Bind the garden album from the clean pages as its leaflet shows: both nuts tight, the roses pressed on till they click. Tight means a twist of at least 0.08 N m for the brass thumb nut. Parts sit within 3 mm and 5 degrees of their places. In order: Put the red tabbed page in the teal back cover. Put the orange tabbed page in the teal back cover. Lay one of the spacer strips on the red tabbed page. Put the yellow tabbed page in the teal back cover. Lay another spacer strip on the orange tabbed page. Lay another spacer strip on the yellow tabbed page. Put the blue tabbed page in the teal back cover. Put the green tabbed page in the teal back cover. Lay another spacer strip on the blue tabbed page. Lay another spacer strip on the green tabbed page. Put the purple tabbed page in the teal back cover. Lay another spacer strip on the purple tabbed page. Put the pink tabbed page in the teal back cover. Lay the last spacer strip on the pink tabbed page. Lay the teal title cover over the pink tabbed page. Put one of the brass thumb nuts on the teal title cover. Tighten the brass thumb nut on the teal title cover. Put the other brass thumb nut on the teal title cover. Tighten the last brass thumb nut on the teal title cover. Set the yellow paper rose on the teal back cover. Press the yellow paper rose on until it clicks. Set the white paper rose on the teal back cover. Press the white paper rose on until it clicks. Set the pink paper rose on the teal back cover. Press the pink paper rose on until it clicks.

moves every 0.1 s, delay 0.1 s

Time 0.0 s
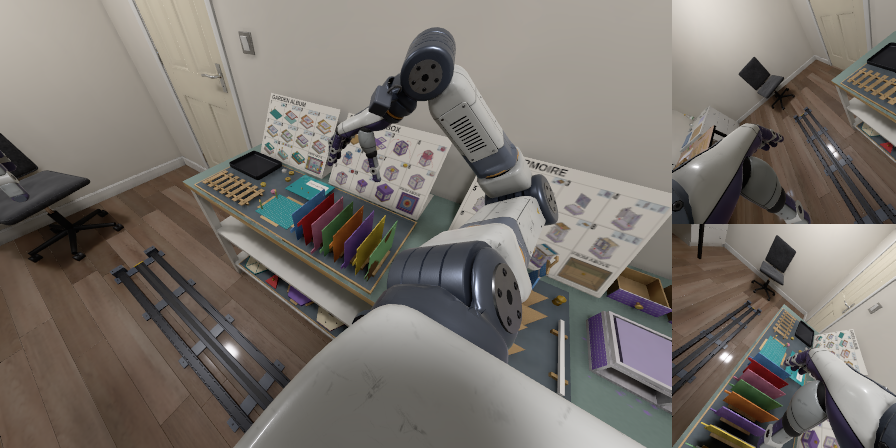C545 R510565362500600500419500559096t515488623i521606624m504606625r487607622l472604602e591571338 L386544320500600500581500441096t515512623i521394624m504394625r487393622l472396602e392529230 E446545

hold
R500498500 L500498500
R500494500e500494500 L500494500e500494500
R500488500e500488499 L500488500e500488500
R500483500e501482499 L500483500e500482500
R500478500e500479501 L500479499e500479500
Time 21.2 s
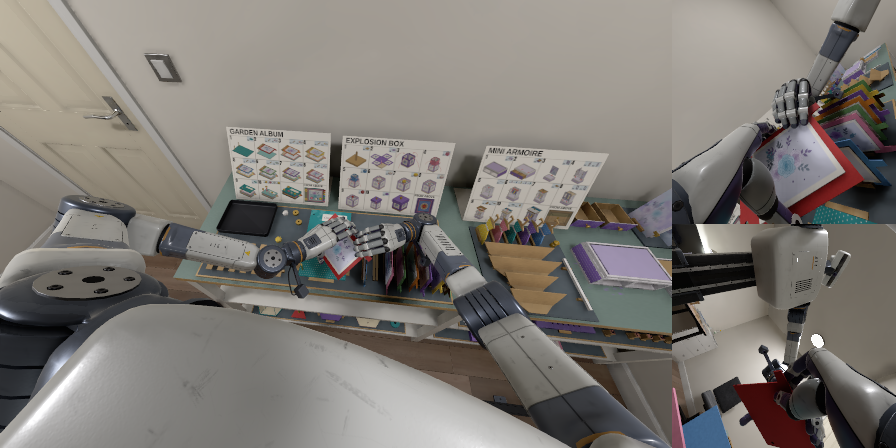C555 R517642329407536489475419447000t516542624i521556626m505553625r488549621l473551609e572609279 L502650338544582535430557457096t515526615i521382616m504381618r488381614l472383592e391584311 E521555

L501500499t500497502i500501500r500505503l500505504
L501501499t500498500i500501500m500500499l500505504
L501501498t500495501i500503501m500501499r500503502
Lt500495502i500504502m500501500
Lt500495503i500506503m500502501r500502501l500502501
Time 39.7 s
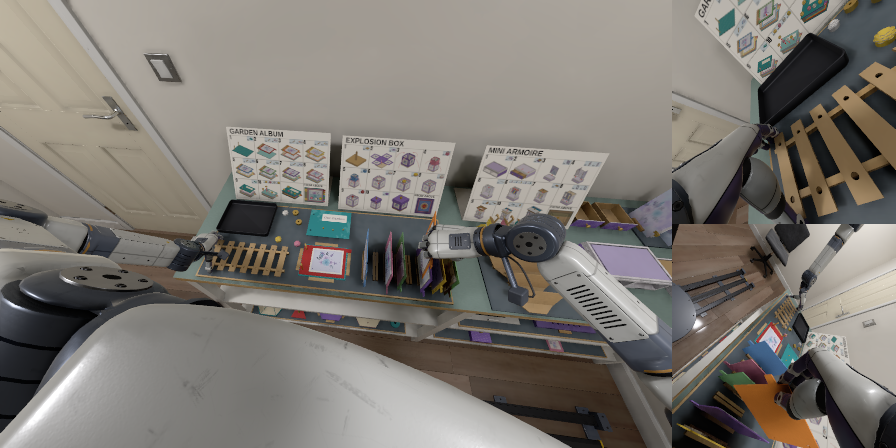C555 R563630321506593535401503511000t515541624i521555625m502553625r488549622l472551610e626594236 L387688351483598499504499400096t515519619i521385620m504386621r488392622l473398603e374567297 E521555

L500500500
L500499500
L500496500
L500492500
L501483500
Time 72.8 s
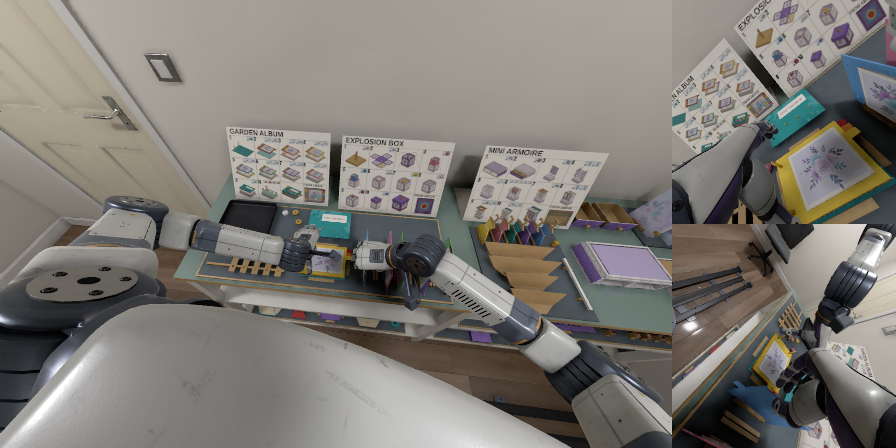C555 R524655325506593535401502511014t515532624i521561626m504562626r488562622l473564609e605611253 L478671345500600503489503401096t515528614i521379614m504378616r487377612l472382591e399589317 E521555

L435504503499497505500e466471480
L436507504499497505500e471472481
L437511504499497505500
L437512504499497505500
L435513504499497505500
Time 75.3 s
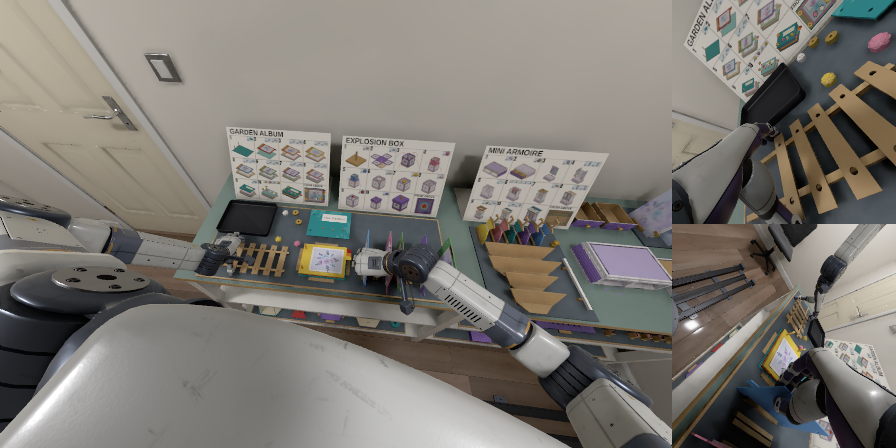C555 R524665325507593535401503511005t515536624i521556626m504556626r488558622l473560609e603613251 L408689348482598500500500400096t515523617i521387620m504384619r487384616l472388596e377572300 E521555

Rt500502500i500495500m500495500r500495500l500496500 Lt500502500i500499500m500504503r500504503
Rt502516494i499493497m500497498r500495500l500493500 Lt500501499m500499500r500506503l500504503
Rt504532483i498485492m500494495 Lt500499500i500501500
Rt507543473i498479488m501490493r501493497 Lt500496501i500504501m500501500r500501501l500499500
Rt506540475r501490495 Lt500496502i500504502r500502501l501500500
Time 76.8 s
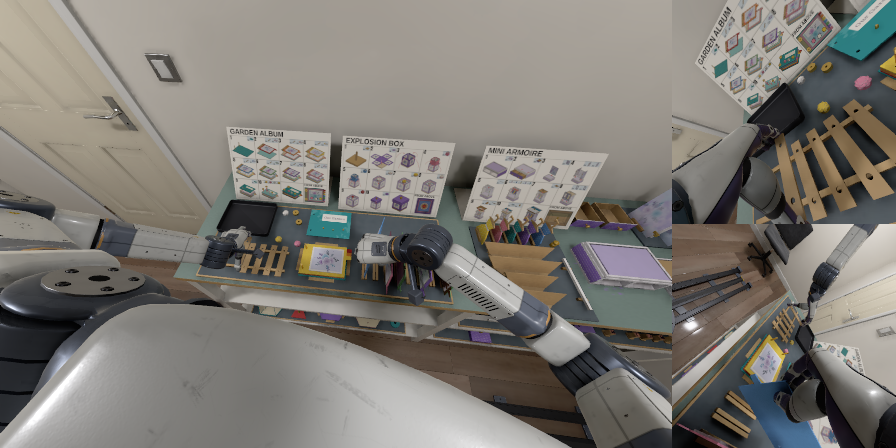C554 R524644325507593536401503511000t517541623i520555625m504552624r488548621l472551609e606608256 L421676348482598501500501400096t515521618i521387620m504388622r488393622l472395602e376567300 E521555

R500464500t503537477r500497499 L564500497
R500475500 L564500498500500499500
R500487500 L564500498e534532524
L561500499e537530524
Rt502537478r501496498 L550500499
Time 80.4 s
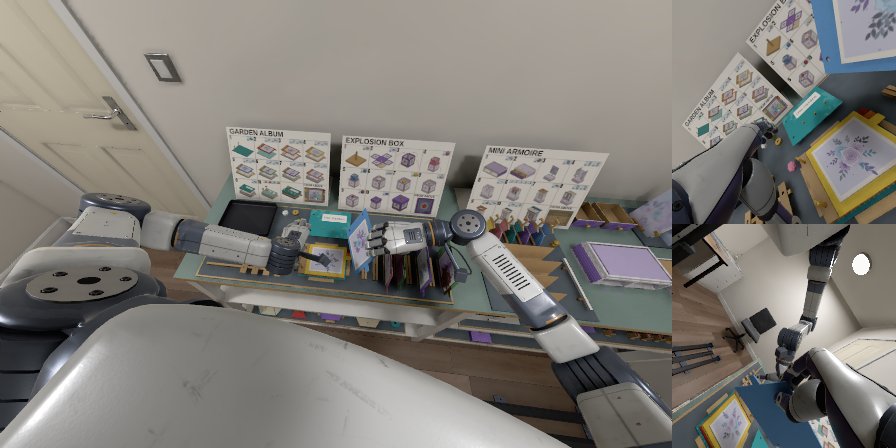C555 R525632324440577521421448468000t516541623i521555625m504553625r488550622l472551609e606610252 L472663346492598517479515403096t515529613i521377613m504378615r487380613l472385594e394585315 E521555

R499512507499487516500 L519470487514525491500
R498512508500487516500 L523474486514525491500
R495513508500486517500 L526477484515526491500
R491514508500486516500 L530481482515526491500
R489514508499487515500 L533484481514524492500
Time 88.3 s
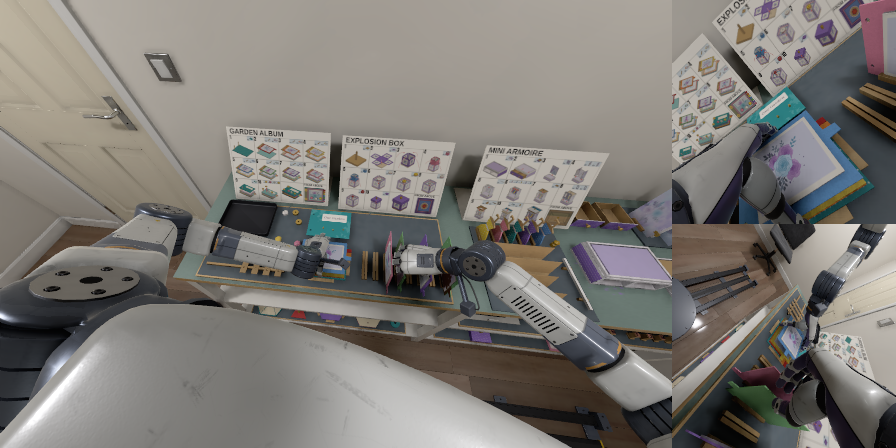C555 R553655322506593535401502511014t515533624i521561625m504561625r488562622l472564609e620602238 L489683344503600502485503401096t514518619i521384618m504386620r488388618l472391599e409598318 E521555

L500500500
hold
L500502500t499498500i500502501
L500507500t499499500
L500512499t499500500i500501501m500499500e505503501
L500510499t500501500r499502501
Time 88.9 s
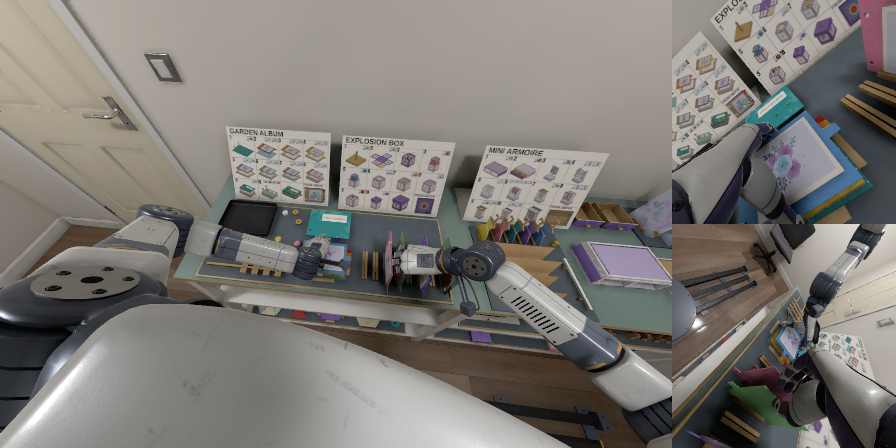C555 R553655322506593535401502511014t515533624i521561625m504561625r488562622l472564609e620602238 L489685344503600502485503401096t514518619i521384617m504386620r488388618l472391599e410598318 E521555

Lt498500500r500501501
Lt500499500i500501500m500501500r500501500
Lt500500499i500499499m500500499r501499499l500499499
Lt502502499i500497498m500497498r500497498l500497497
Lt500504498i500495496m500495496r500495497l500495496
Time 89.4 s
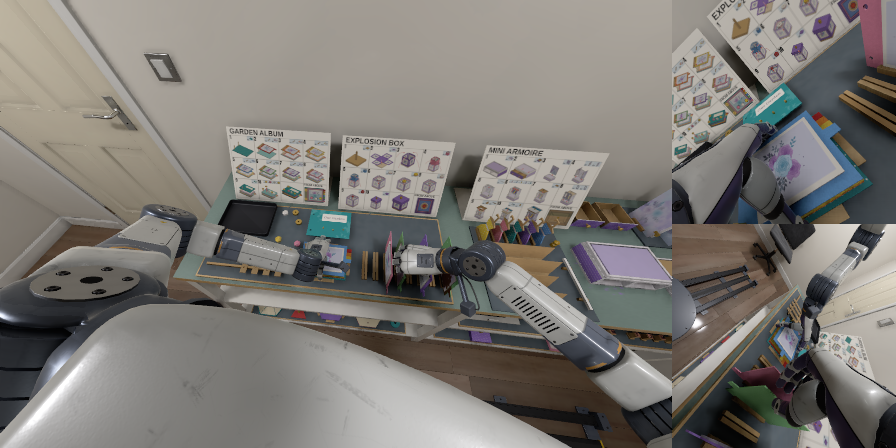C555 R553655322506593535401502511014t515533624i521561625m504561625r488562622l472564609e620602238 L489687344503600503485503401096t515520618i521383617m504385619r488386618l472391599e411599318 E521555

Lt497504498i500497497m500496497l500496497
Lt499505497i500499499m500496498r500494495l500492493
Ll500495495
L500498501t502503498l499495495
L500488500i500499500l499497497
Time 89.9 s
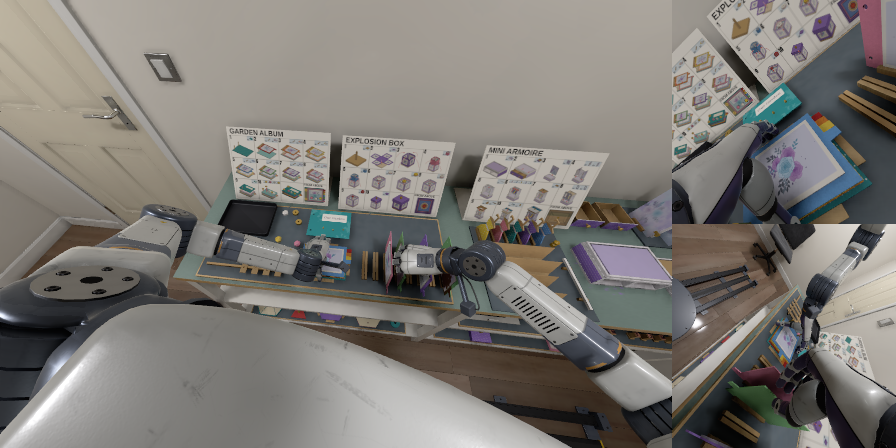C555 R553655322506593535401502511014t515533624i521561625m504561625r488562622l472564609e620602238 L489687344503600502485503401096t514526614i521380614m504379616r488378612l472384594e411599318 E521555

L498476500l499497497
L490465501500499502500
L480460502500498503500
L464472502499497504500m500499499e471472497
L450489502499497504500e466472490
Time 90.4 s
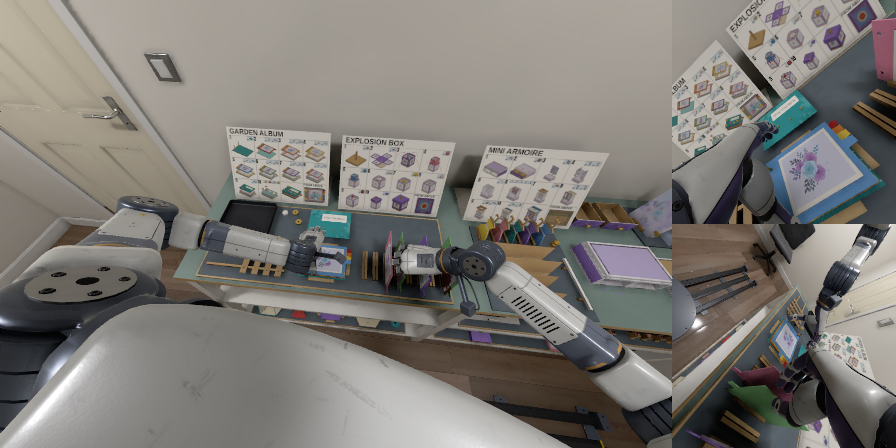C555 R553655322506593535401502511014t515533624i521561625m504561625r488562622l472564609e620602238 L483672344500600503487503401096t515526614i521378614m504379616r488378611l472383593e404593319 E521555

L442499503499497505500e465474484
L440502503499497505500e467475481
L442505503499496505500e472477482
L442509502500496505500e476478483
L443512503500496505500
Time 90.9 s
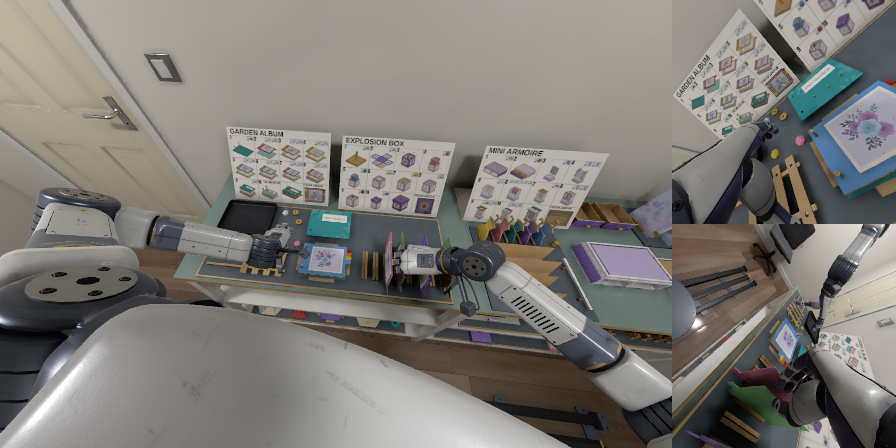C555 R553655322506593535401502511014t515533624i521561625m504561625r488562622l472564609e620602238 L454672346492600501493500400096t514527614i521378614m504378615r488378611l472383593e388579311 E521555

L444514503499497505500
L444515503499497505500
L447514503500497504500
L456512502500498503500
L468508501500499502500
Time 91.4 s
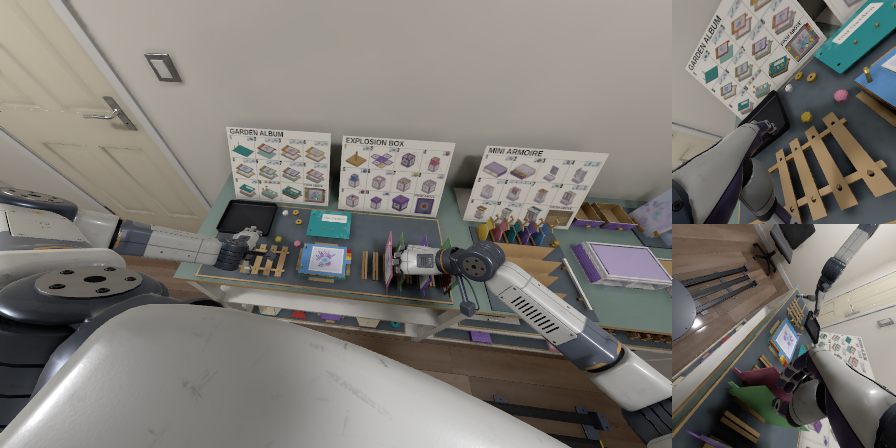C555 R553655322506593535401502511014t515533624i521561625m504561625r488562622l472564609e620602238 L425679347484599499499499400096t514527614i521378614m504378615r488378611l472383593e379571303 E521555

L483504501
hold
hold
L500500500
R500501500 L500501500t501499500i500501500r500502502l499500500
R500507501 L500506500t501497502i500502501
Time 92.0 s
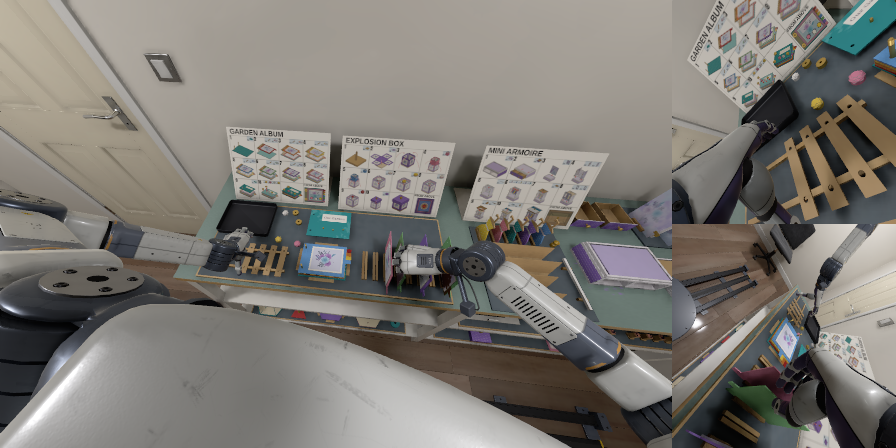C555 R553655322506593535401502511014t515533624i521561625m504561625r488562622l472564609e620602238 L418681347483598499499499400096t514527614i521378614m504378615r488378611l472383593e378569301 E521555

R500514501 L500512500501499500500t501499501m500502502l500499499
R501519501500501499500 L500515500t501498501m501500500
R501520500 L500514500
R500517500500500500500 L500511500t500501499i500499499m501500500
R499511500 L499508500t500499501i500501500m500501501
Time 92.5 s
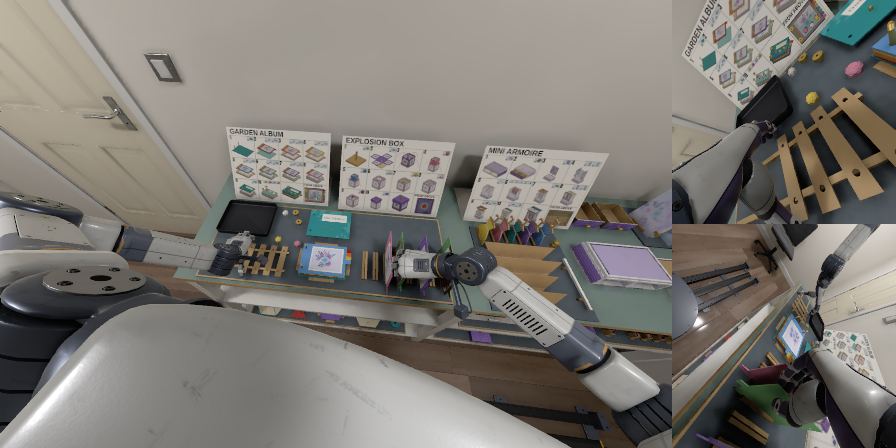C555 R554663322507593535401503511014t515533624i521561625m504561625r488562622l472564609e618604238 L419687347483598500500500400096t515525615i521380615m504378615r488380613l472384593e380573302 E521555

R500506500m500501500 Lt500499501
Rt500506500i500496500m500496500r500495500l500496500 Lt500499501i500502502m499504503r500505503l500505504
L500500501t500497502i500509507m500510507
Rt500506500i500495500m500496501r500495500l500496500 Lt500497502m500505503r500505503l500505504
Rt500505500i500495500m500496501r500495500l500496500 Lt500497502i500505503m500505503r500504503l499502501
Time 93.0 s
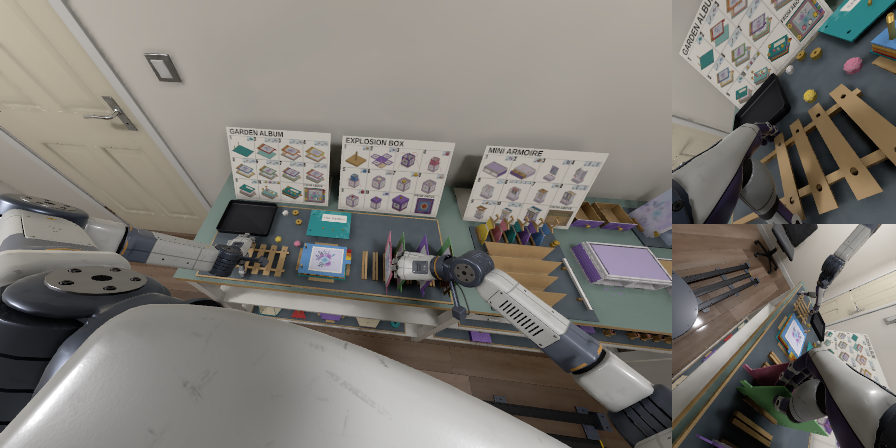C555 R553665322506593535401503511005t515537625i521558625m504556625r488558622l472560609e617605238 L418689347483598500500500400096t515523617i521385619m504385621r488384616l473391599e380575303 E521555

Rt500500499i500495500m500501500r500495500l500496500 Lm500501500r500507505l499503502
Rt500500499i500495500r500495500l501495500 Lt500500499i500503501
Rt501513496i500496498m500496498r500498499l501493500
Rt504531488i499489495m501491497r500497499 L500501500t500498500i500504502m500502501r500503501l499500500
Rt506544476i498481490m501487495r501495498
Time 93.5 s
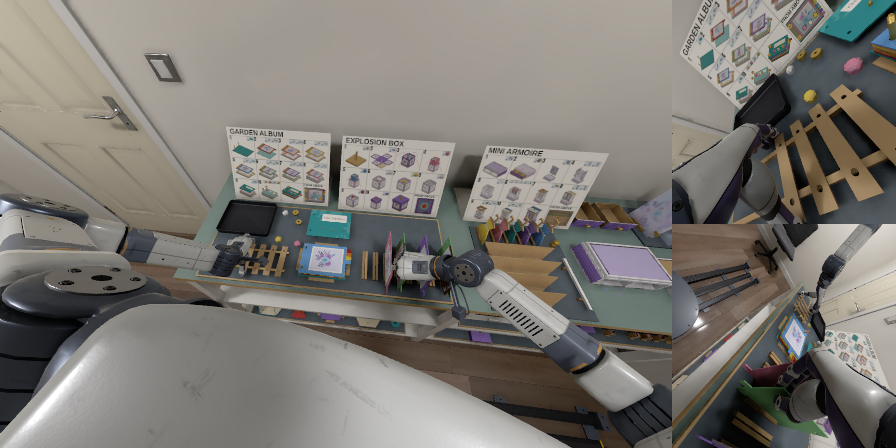C555 R553665322507593535401503511001t515538625i521554626m504554625r487553622l472552609e617605238 L418688347483598500500500400096t515523617i521387620m504387621r488392621l472396603e380575303 E521555

Rt507544473i498477488m501487493r501493497
Rm501486492r501492496
L500500500l500498499
R500498500 L500499500
R500494500 L500496500
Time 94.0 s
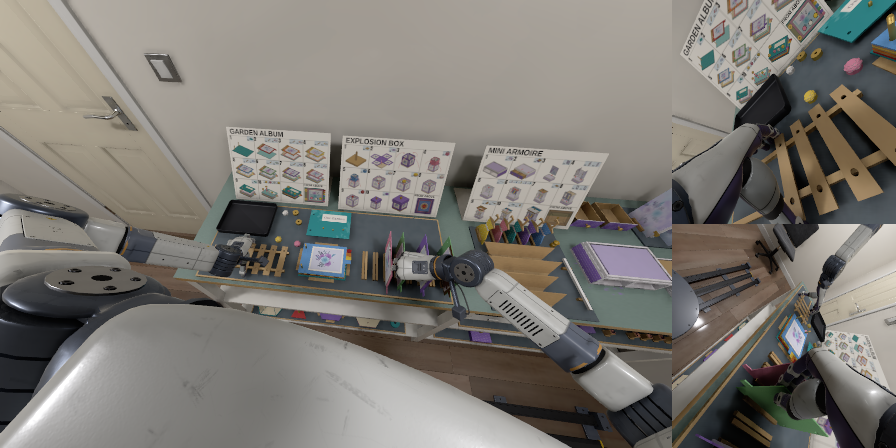C555 R553665322507593535401503510000t515540624i521554625m504554625r487553622l473550609e617605238 L418688347483598500500500400096t515521618i521387620m504388622r488393622l472397603e380575303 E521555

R500488500 L500491500
R499478500 L502480500
R499468500 L508472500
R500457500500501500500 L528474499e501494505
R501451500t505541475i499474486r501498499 L549481499e512509515
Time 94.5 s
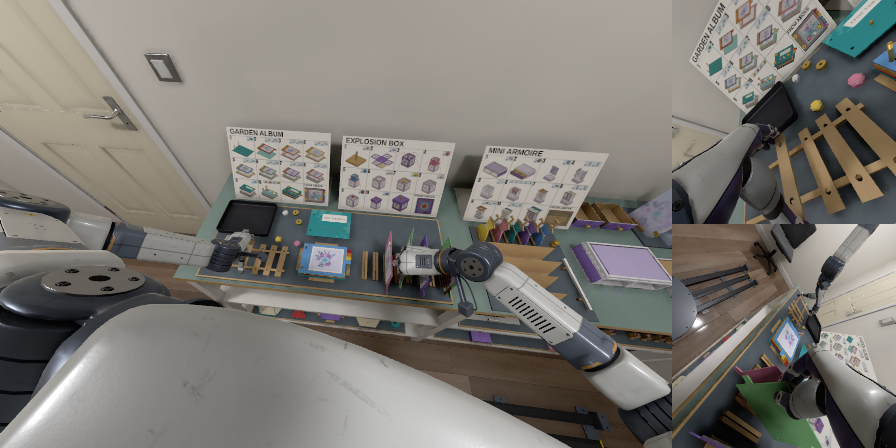C555 R553654322507593536401503511000t516542624i521556626m504553625r487549620l473550609e620602238 L421679347483598500500500400096t515521618i521387620m504389622r488393622l472396602e378570302 E521555

R501451500 L563490500500501500500e522523522
R501454501 L567497500e530531525
R500465500t504540475i499472485m501486492r500499500 L566500499e535534525
R500475500 L565500499e538533524
R500487500 L554500499e535527519
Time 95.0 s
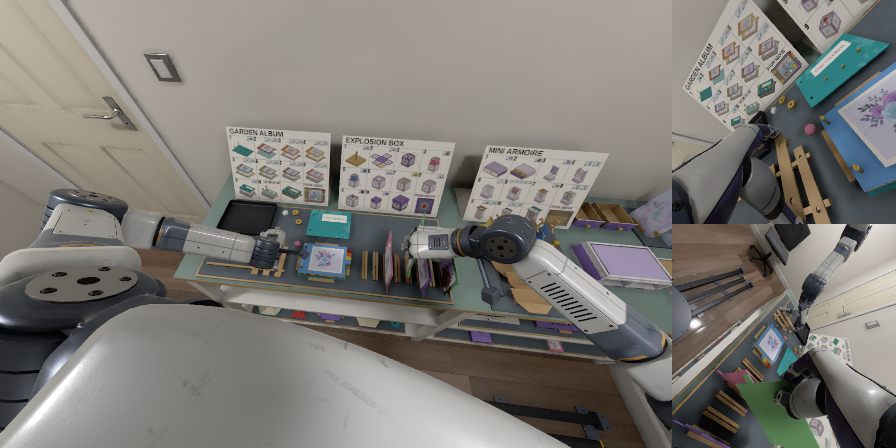C555 R553632322507593535401503511000t517542624i520557626m504554625r488550620l473550609e624595241 L453676347483598500500500400096t515521618i521387620m504389622r488393622l472396602e389581312 E521555

L541500500e528519514
Rt503539475m501485491 L521500500
hold
L500500500
hold
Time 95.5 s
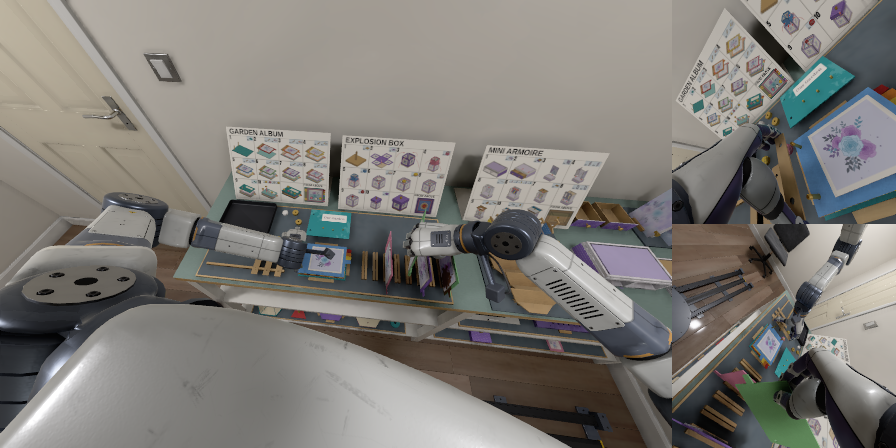C555 R553630322507593535401503511000t516542624i521556626m504554625r488550621l473550609e624594242 L467676347482598500500500400096t515521618i521387620m504389622r488393622l472396602e401589318 E521555

L501501499500500499500
L506502499501500497500
Rt502539476 L511504499502501495500
L509505499
L503505500501500499500
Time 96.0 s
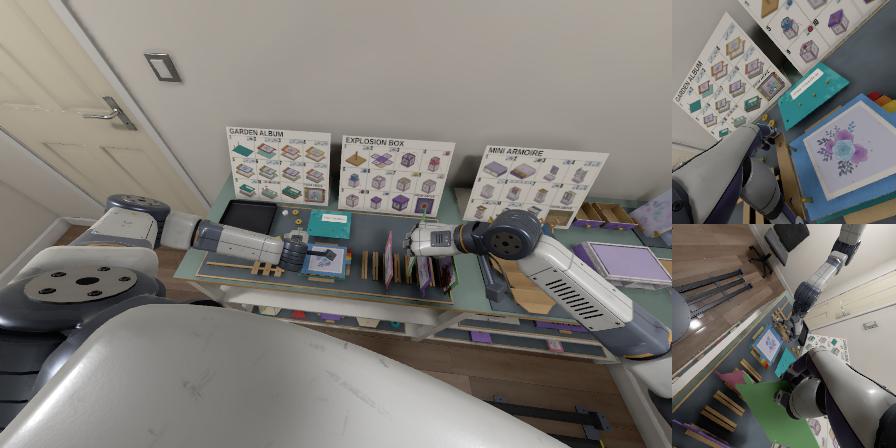C555 R553630322507593535401503511000t516542624i521556626m504554625r488550621l473550609e624594242 L470677346487599502499502400096t515521618i521387620m504389622r488393622l472396602e402591318 E521555

L500505500
L500505500
L500505500
L500505500
hold
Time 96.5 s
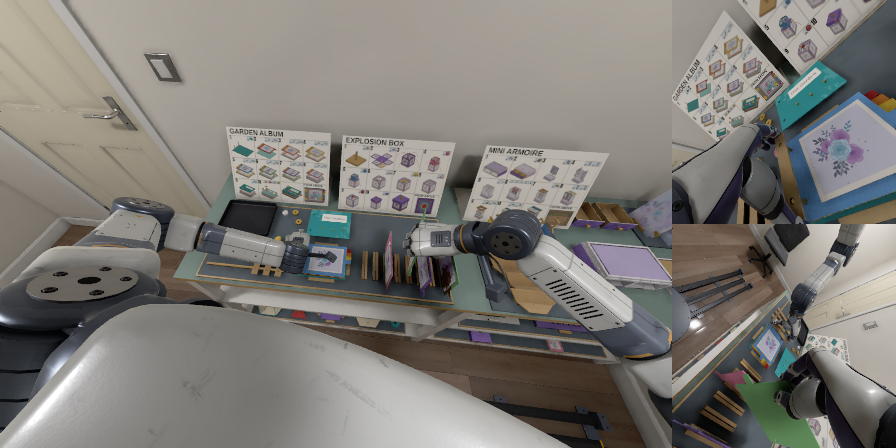C555 R553630322507593535401503511000t516542624i521556626m504554625r488550621l473550609e624594242 L470679346487599503499503400096t515521618i521387620m504389622r488393622l472396602e403592317 E521555

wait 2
Rt501539477m501484491
R499500500 L500501500
R494499499500497504500 L500509500
R488498498500494508500 L500516500
R486498497500490512500 L500513500
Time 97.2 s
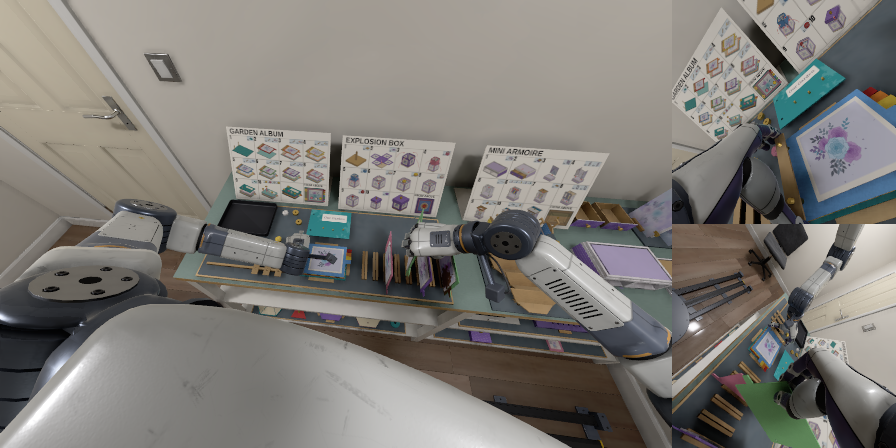C555 R552629322502594535400499509000t516542624i521556626m503553625r488550621l473550609e624594242 L471682346487599502499502400096t515521618i521387620m504389622r488393622l472396602e403593317 E521555

R486499497500488515500 L500505500t497499500i500502501
R488501499500487517500 Lt499500500i500501500
R489502501500487517500 L500498500t500501499i500499499m500499499r500499499l500499499
R490504502499487517500i498472485m502484490r500499500 L500487500t506504498i500497498m500496498r500496498l500497498
R491504503500487517500 L500472500501501499500t505506497i500495497m500494497r500494497l500494496e491485504
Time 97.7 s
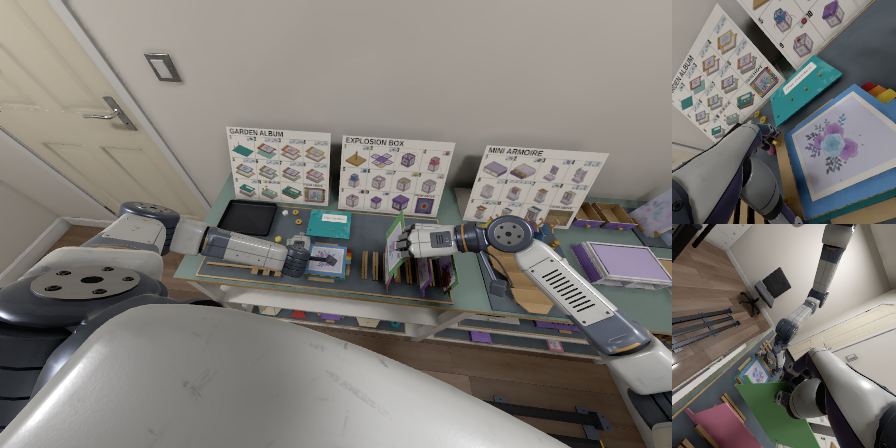C555 R544629321470590532405473487000t516542624i521556626m503553625r488550621l473550609e621598242 L470684346487599503499503400096t515521617i522386619m504388622r488393621l472397603e404595317 E521555

R491506503500486517500 L501457499505509497500t498508495i500491493m500490493r500487491l500487490e481476501
R491507504500486517500 L502450497510517495500t496504497i500494495e472471494
R490509505500487517500t500539476 L505451493513522494500r500491494e470473488
R489509506500487517500 L509458491515524493500l499496496e473477486
R487511507499487516500 L515464489515525492500l499496496e478481487
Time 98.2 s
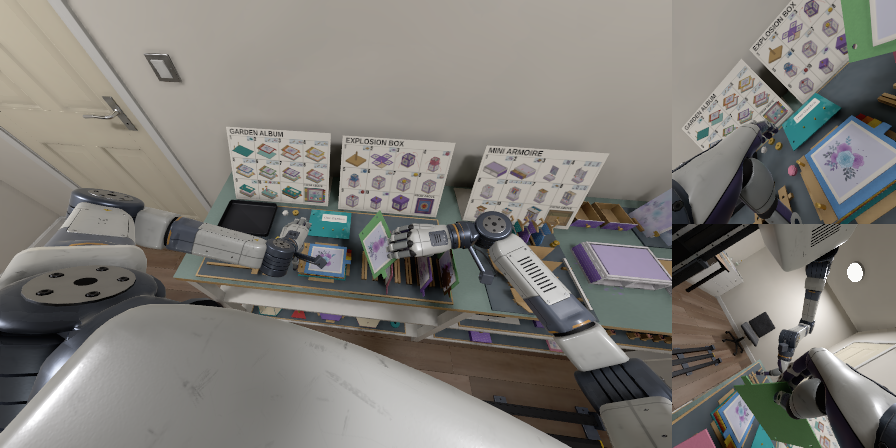C555 R538632323437575521423445467000t516542624i522556626m505553625r487550621l473550609e612607247 L473662345497598519476518405096t514528613i522377613m504378614r488378612l473386595e394584315 E521555

R485511509499486516500 L519469488515526492500t501501500
R483513509500487516500 L523474486515526492500i499500500
R481513509500487517500 L526478484515525492500l499496497
R477514509500487516500 L530481482515525492500
R473513510500487516500t500539477m501483489 L533483482514524492500l499497497
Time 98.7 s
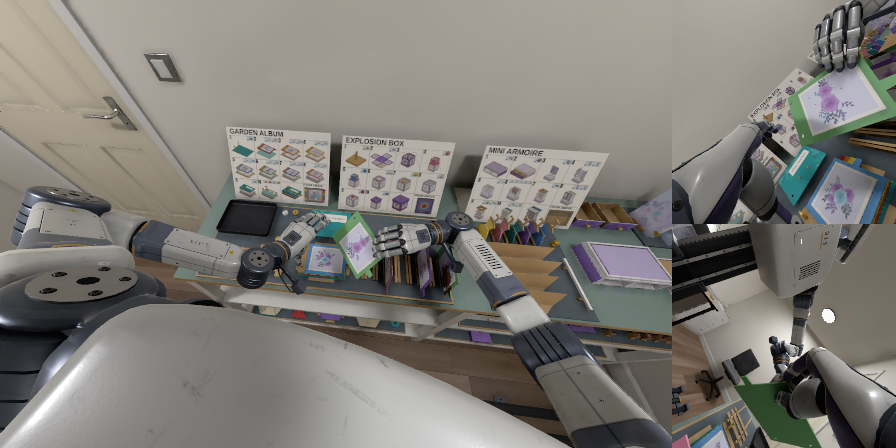C555 R529638326415552502454426452000t515542624i522556626m505553625r487550621l473550609e595613262 L485646339524588541443547433096t515529613i521377613m504377614r488377611l472382592e385577309 E521555

R473512509500489513500 L531487483512520493500e505506503
R476509506500491510500 L526490486509515495500e507505506
R486505503 L516494492505509497500
R495502500
R500501499500500499500
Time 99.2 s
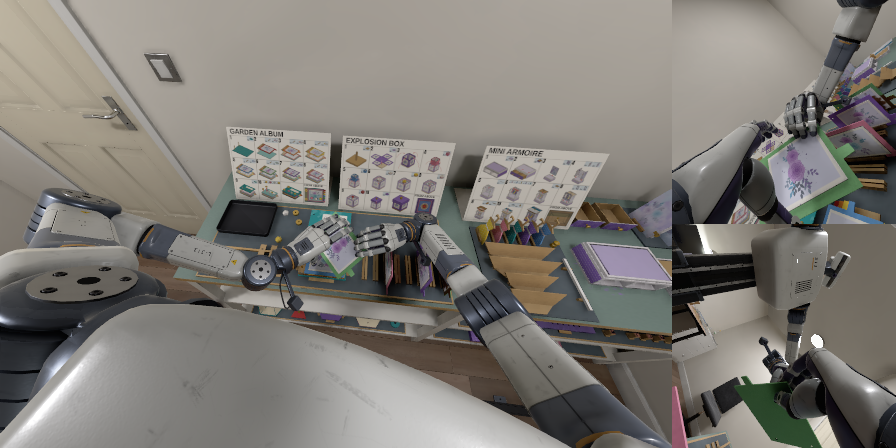C555 R518642329407536489475419446000t515542624i521556626m503553625r487550621l473550609e573609279 L498641332543578545432561459096t515529613i521377613m504377614r488377611l471381590e388579310 E521555

hold
R500500501 L500500500
hold
L500501501
L502505504498501501500
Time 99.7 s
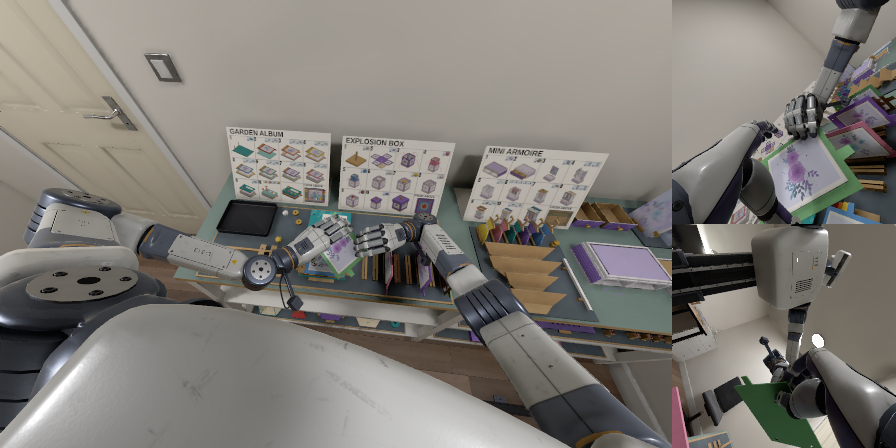C555 R517642329408536489475419446000t515542624i521556626m503553625r487550621l473550609e572609279 L498641332543578545432561459096t515529613i521377613m504377614r488377611l471381590e388579310 E521555

L505509508497502501500
L507513511496503501500
L507515511496502502500
Rt499538477m502482488 L506514509497501501500
L506511506t500498501i500501500r500502501l500502502
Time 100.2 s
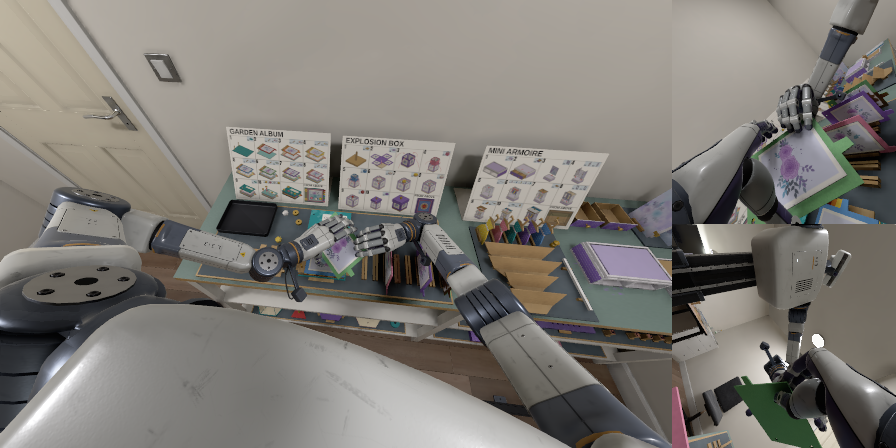C555 R517642329408536489475419446000t515541624i521556626m503553625r487550621l473550609e572609279 L501647336542582539430557458096t515529613i521377613m504377614r488377611l471381590e390581312 E521555

L504507503t500496502i500502501
L503504501t500497502i500504504m500504504r500504503l501503503
Lt500496502i500503503l501503503
L501501499t500498502i500505504m500505504r500504503l500504504
Lt500501499i500503501m500500499r500505504l500505504
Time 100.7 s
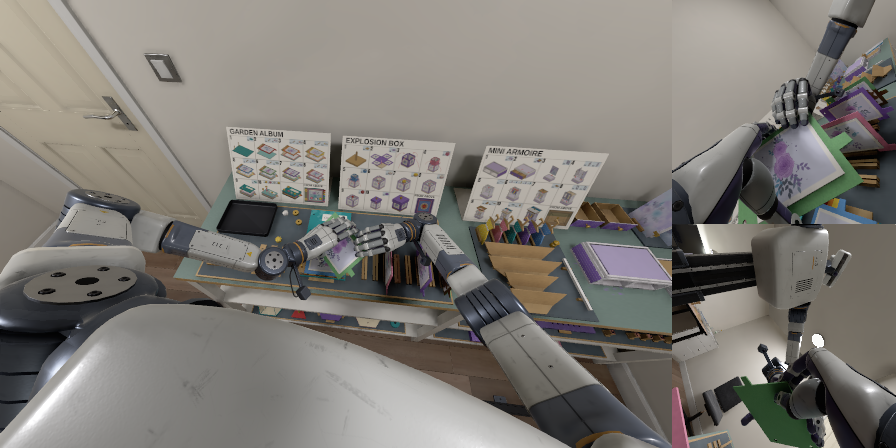C555 R517642329408537489475419446000t515541624i521556626m505553625r487550621l473550609e572609279 L502649338543582539430557457096t515525615i521380616m504381618r488381614l472384594e392583314 E521555

Lt500498501i500504502m500500499l500504503
L501500498t500496501m500500499
R500499500500500501500 Lt500495502i500505502m500502501r499503501l500502501
L501501498t500496502i501505503m500503502r499503501l500502502
Lt500496502i501506503m500503502
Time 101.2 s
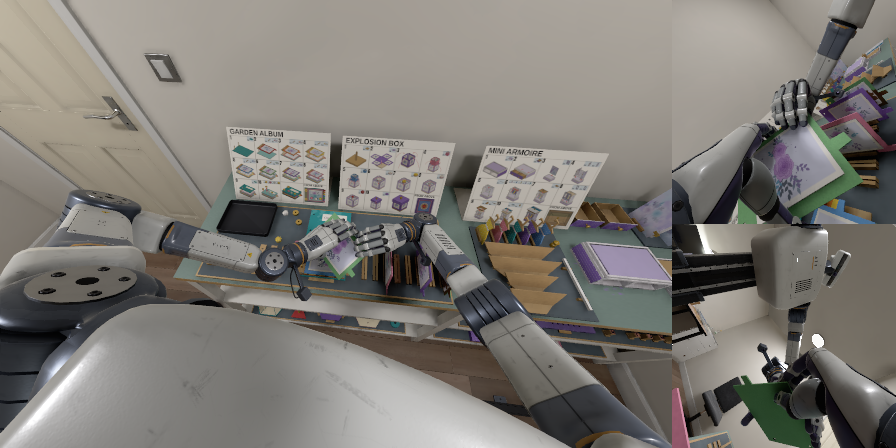C555 R517642329407536488475419447000t515541624i521556626m505553625r487550621l473550609e572609279 L503649337543582539430557457096t515522617i520384618m504383618r487387618l472390598e392584314 E521555

Lt500495502i501507503m500503501r500502502l500502502
Lt501494503i501509504m500503502r501503502l500503502
L500500499500501501500t501495502r501502501
Lr501504501
hold
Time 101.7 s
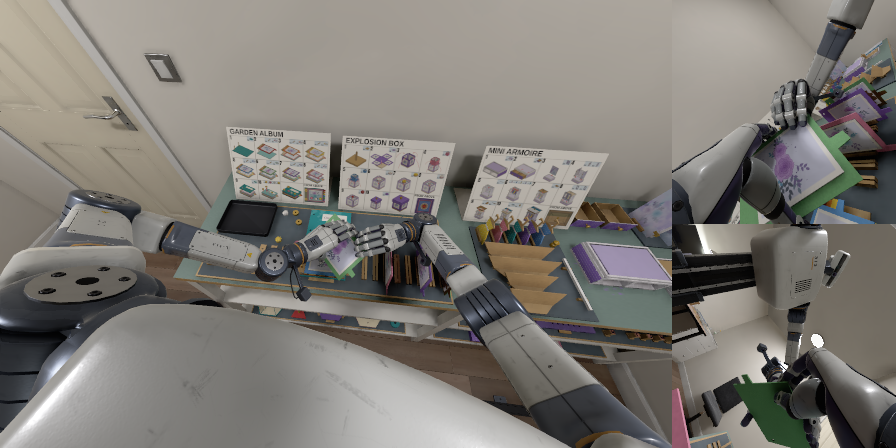C555 R518642329407536488475419447000t515541624i521556626m505553625r487550621l473550609e572609279 L503649337543582538429557458096t515519618i520385619m504387621r488388619l472393600e392584314 E521555

L501501500t499497501r500503501
Rt499530485i498478489m500486491r500500501
Rt499511496i499492497m500495497r500500501
R499499500t500499500i500501500m499501500r500501500l500501500
R499499499t499497500i500503500m498503500r500503499l500504500
R500499499t499496500i500505500m500505500r500506499l499505500
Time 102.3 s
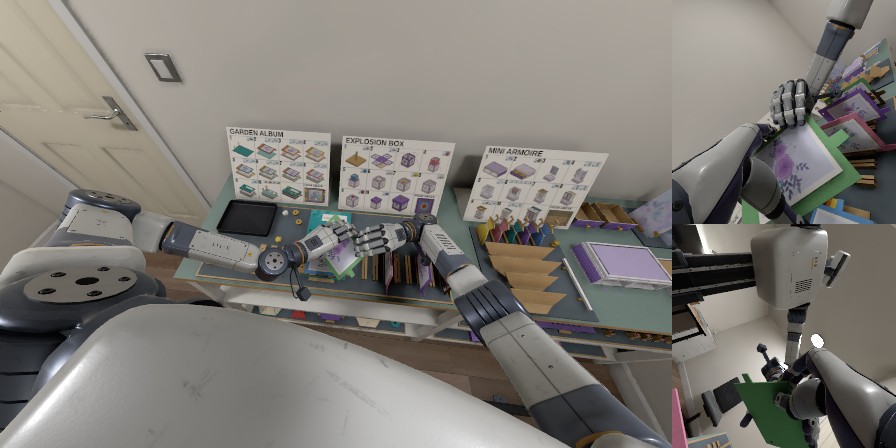C555 R517641329407536489475419447002t517539625i521558626m505554625r487550621l473551609e572609279 L503650337543582538429557458096t515519618i520385619m504387621r487389619l472393600e392584314 E521555

R500499499t498489499i500510499m500511500r500509500l499511500
R501499500t498489499i500506500m499508500r500510501 L499501500
R512495501t498490499i500502500r500509501l500508500 L495505499
R525491502500501498500t500498500l501506500 L490510498499499500500
R534491501500505492500t500502501 L489514500496494501500
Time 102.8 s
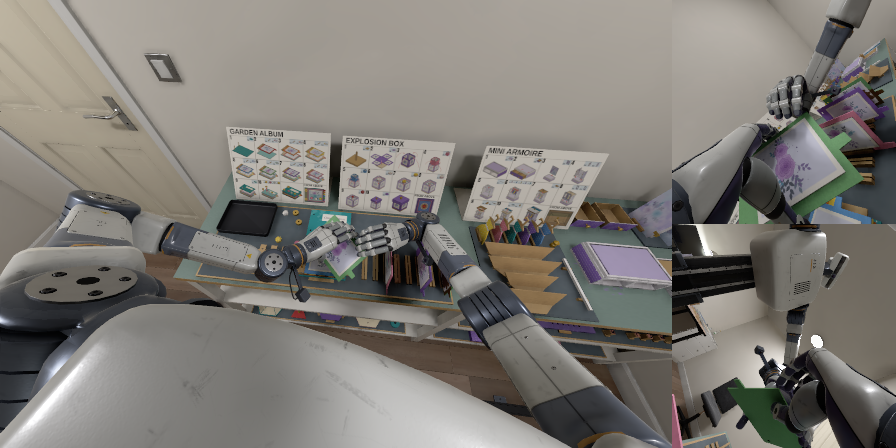C555 R521640329407536489475419446024t514526624i521565626m504564625r487563622l472563609e574609278 L502651336543582538429556458096t515519618i521386619m504387621r488389619l472393600e392584313 E521555

R536493498500511486500e552506468 L489517502493489503500
R536496494500515482500 L492518506490485504500
R535500490500517479500 L493521510487481505500e513508508
R532503490501519477500 L494521513485478506500e517509511
R530504491501519476500 L493521515484476507500e519510512
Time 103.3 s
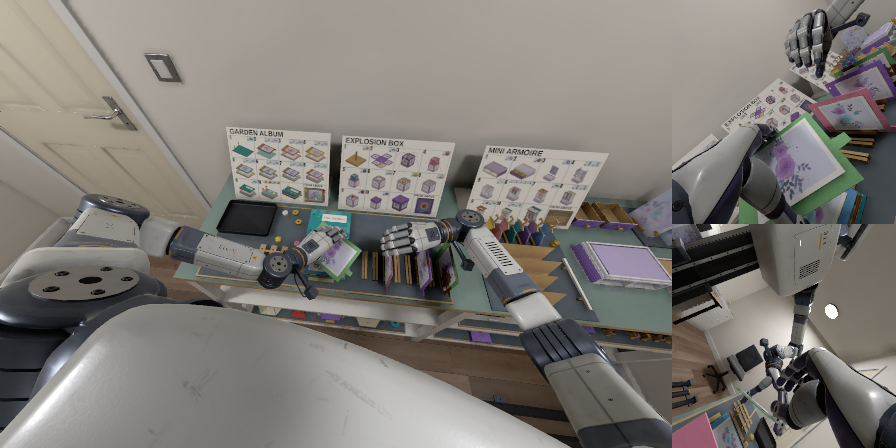C555 R539639327422562508441432456021t515529625i521564626m504564625r487565622l473567609e598610263 L496661339529590532440543433096t515519618i521386619m504387621r488389619l472393600e394587314 E521555

R528505491500519477500 L494521515484476507500e520511511
R527505491500519477500 L495520515484477506500e521510511
R527505491501519477500 L495520515485478506500e521509511
R528505492501519476500 L494520515486479506500e520508509
R529506491501519476500 L495518513488483505500t499498501i499507503r501503501e518507507
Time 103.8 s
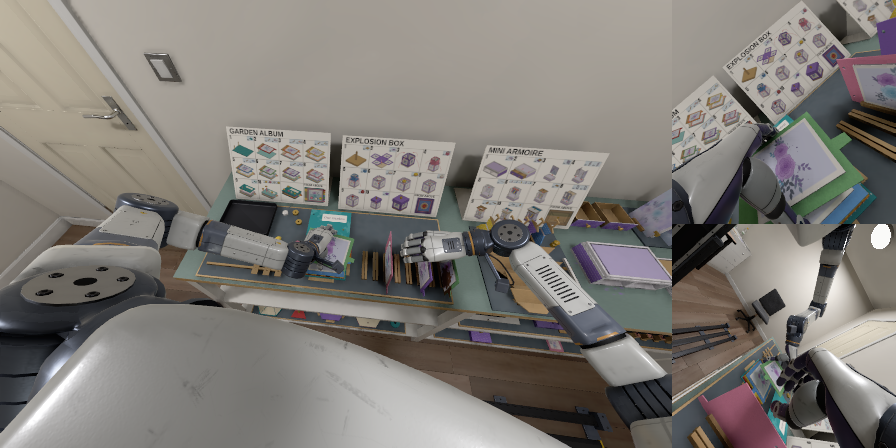C555 R555642324462587530408466482021t515529625i521564626m504564625r487565622l473567609e618603242 L493672346509599513471515405096t515519618i521386619m504387621r488389619l472393600e404591319 E521555

R531506491501518477500 L496515511492487504500e513505505
R530507492500516480500 L497511508495492502500
R527506494500513484500
R518505496500508490500
R508502497
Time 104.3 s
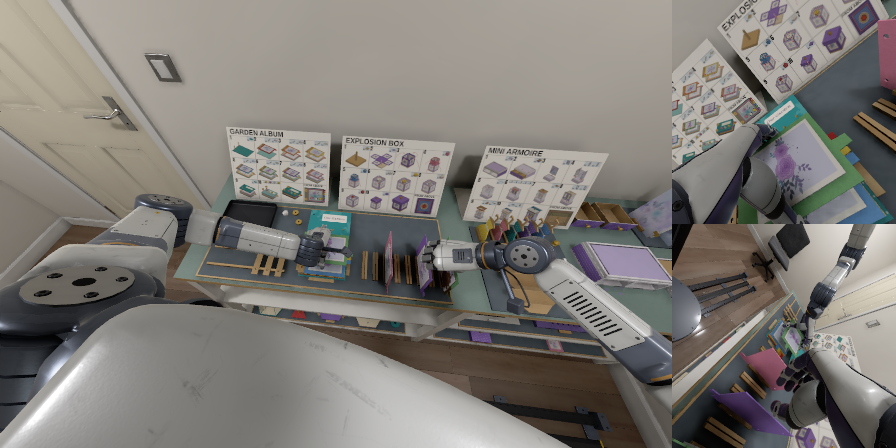C555 R571646320504593536400500509021t515529625i521564626m504564625r487565622l473567609e627593231 L491678350503600502487503401096t515520618i521386619m504387621r488389619l472393600e410594321 E521555

R502501499500501499500
hold
R500500500
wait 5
R500505500t501505499i500497499r500497500l500497500 L498501493
R500510500t502516496i500492498m500497499 L496503488501500499500
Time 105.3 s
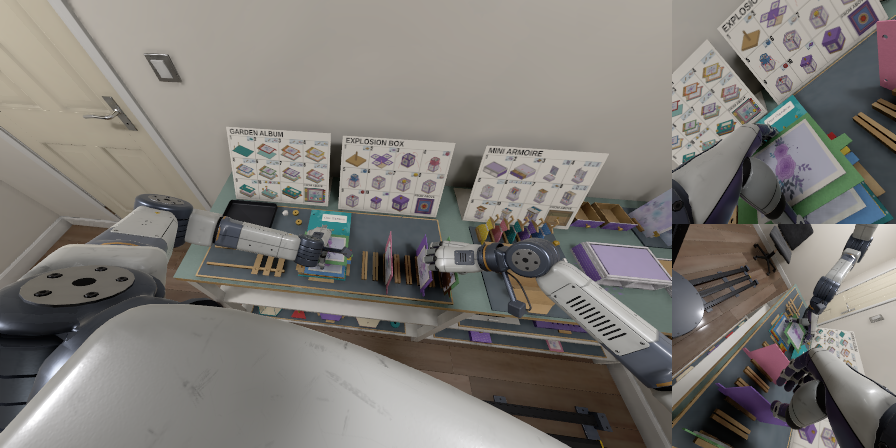C555 R573646320506593535401502511021t515529625i521564626m504564625r487565622l473567609e628592230 L491678350503600503487503401096t515520618i521386619m504387621r488389619l472393600e410594321 E521555

R500515499t501507498i500497499m500499499 L496503485501501498500
R500517500t501514495i499493498m500496499 L496503487501501498500
R500516500t499498501i500501501m500500501 L498504492
R500512500t500506498i500496499m500498500 L499505497500500499500
Rt499489504i500504502m500500501 L500505500r500504501
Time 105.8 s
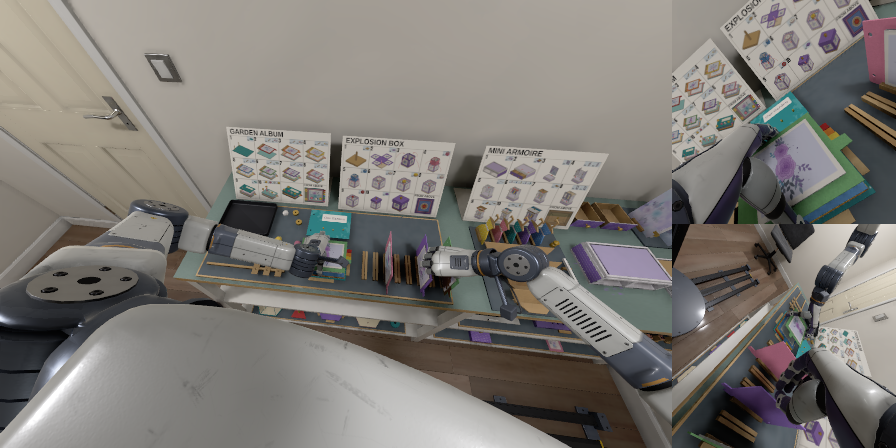C555 R573653320506593535401502511001t516543621i521557624m504561624r487562622l473564609e627595230 L489679344506600504486505401096t515520618i521386619m504387621r488389619l472393600e408596319 E521555

R500502500i500504501 L500505500
L500506500
L500507500
Rt500499500 L500505501
hold
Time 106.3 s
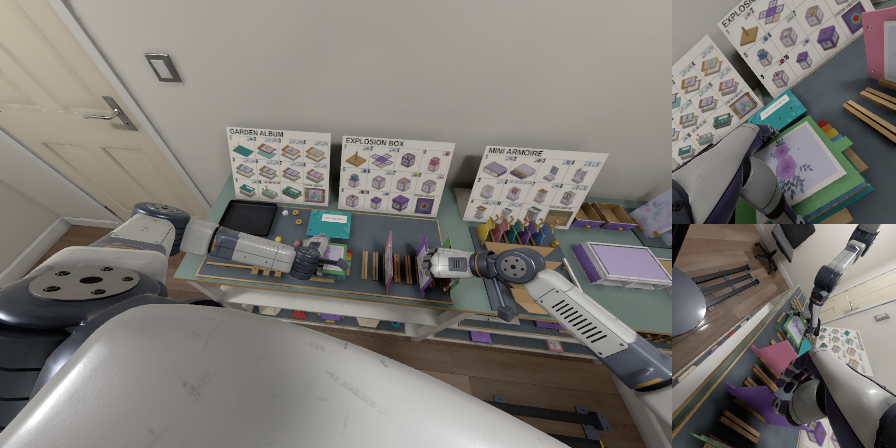C555 R573655320506593535401502511014t515533625i521561625m504561625r487562622l473564609e626595230 L489682344506600504486505401096t515520618i520387620m504387621r488390619l472393600e408597318 E521555

hold
hold
Li500505502r500502501l500501501
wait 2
L500493500r500504501
L500486500e497493504
L501484505e498491506
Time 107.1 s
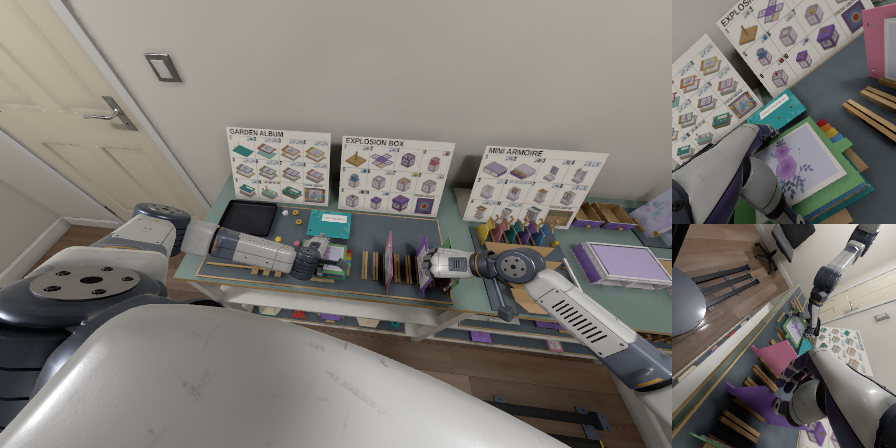C555 R573655319506593535401502511014t515532625i521561625m504561625r487562622l473564609e626595230 L489682344506600504486505401096t515520618i520387620m504387621r488389620l472393601e408597318 E521555

L503488510
L504494514i500504502r500502501l500502501
L505498516
L503499511
Lr501504501
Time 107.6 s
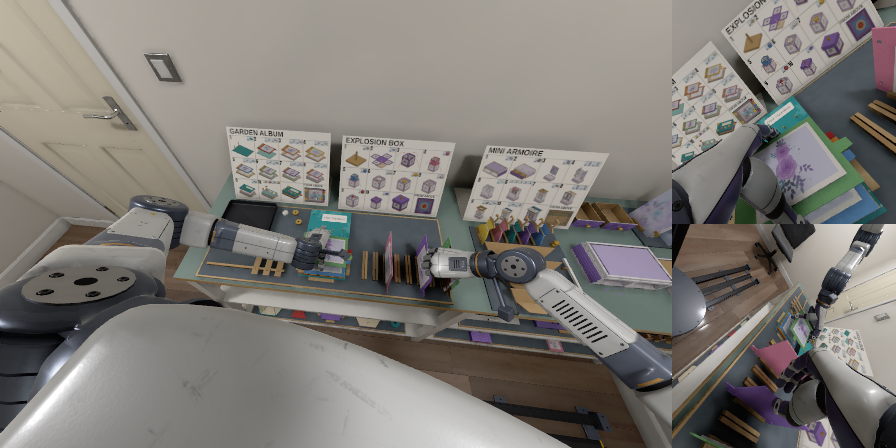C555 R573655320506593535401502511014t515532625i521561625m504561625r487562622l473564609e626595230 L491677349506600504486505401096t515520619i520386620m504387621r487389620l472395601e409594320 E521555

hold
hold
L498502493501500497500
L496504487502501494500t498497501
L495504484502501493500
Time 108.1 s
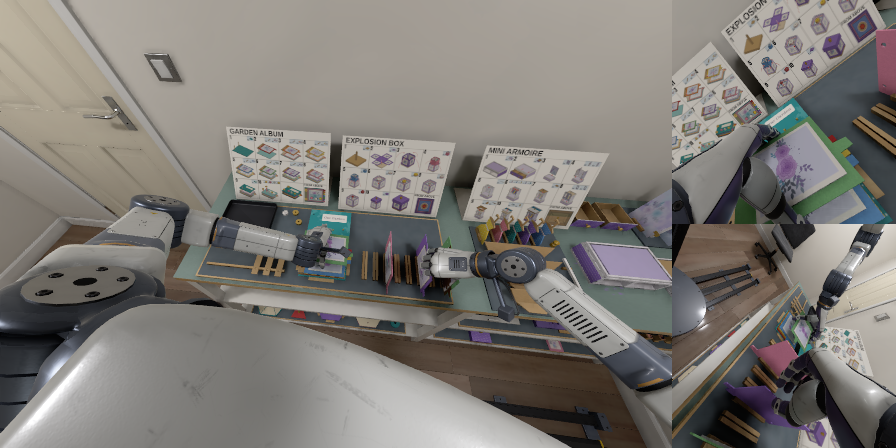C555 R573655319506593535401502511014t515532625i521561625m504561625r487562622l473564609e626595230 L491677350508600504486505401096t516520619i520386620m504387621r488389620l472395601e408594320 E521555

L496503486502501494500
L497504491501500496500
L499505497
hold
hold
